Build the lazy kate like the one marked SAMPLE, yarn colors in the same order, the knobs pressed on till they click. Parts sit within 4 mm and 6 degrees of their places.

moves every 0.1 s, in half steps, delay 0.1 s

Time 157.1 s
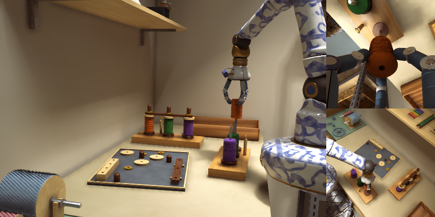C508 R579542591500600499484501599041t500473646i526515647m476515647e612439528

hold
hold
R500520500
R500542500
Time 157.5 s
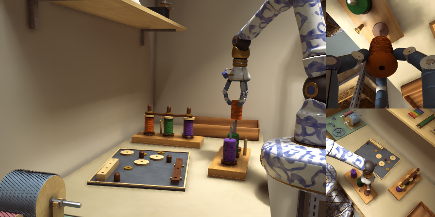C508 R579543591500600500484500599041t500473646i526515647m476515647e612439528

R500560500
R500566500
R500570500
R499570502
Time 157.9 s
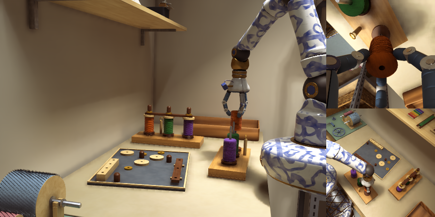C508 R579556591500600499484501599041t500473646i526515647m476515647e609442533

R500570500
R502566501t501509497i485494495m516492493
R502552501
R500534500e498512525
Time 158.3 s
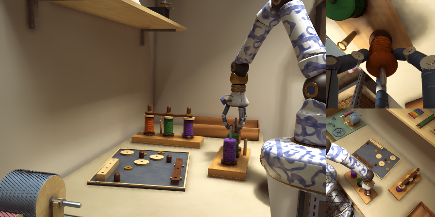C508 R579570591500600499484501599041t500473646i525515647m476516647e604446541

R500516500e503506514
R500504500
hold
Rt501510496i487491494m514492494
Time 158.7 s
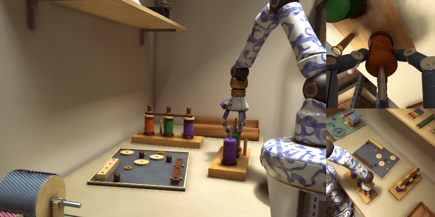C508 R579573591500600499484501599041t500472647i524517647m478516646e604448545

hold
Rt501508497i490493496m510494496
Rt500503499i496498499m503498499
Rt500499500i500501500m499500500
Ri501501500m499501500
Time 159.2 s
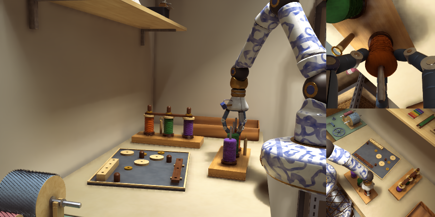C508 R579573591500600499484501599042t500471646i525517647m478516646e604448545

Rt500498500i501501500m498501500
Rt500498500i502501500m498501500
Rt500494500i505502500m495503500
Rt500490500i510504500m490504500
Rt500490500i509503500m490504500
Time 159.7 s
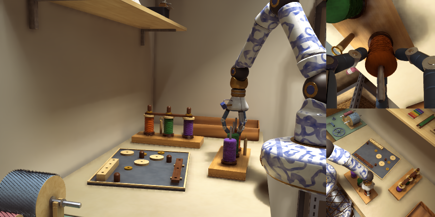C508 R579573591500600499484501599051t500466647i529519647m473518646e604448545

Rm492502500
Ri502500500
hold
R500496500
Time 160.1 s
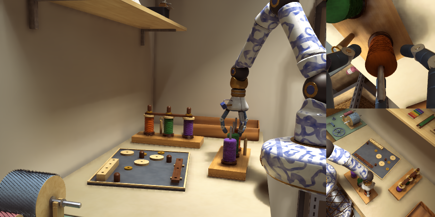C508 R579573591500600499484501599067t500458647i536522647m465521646e604448545

R500478500
R500456500
R498428499
R495408498
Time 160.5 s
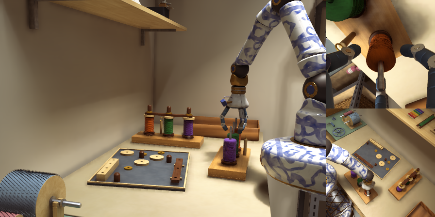C508 R579569591500600499484501599068t500458647i536521647m464521646e605446542

R476404494500502500500
R453416493500504500500
R424456489498508499500
R406498485498510499500
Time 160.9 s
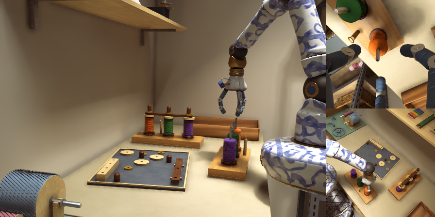C508 R574550590499600500485500599068t500458647i536521647m464521646e608441532

R401530483498510499500
R402544483500508500500
R404550484499508502500
R406550485499508502500
